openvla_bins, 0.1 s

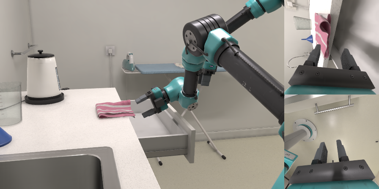R 292 -58 1355, -13 96 23, -20 -26 95, 30. L -1 58 1225, -89 45 -5, 41 86 31, 60. Camera 1289, 0 -97 -26

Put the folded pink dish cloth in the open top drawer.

128 128 128 128 128 128 80 125 128 127 128 128 128 162
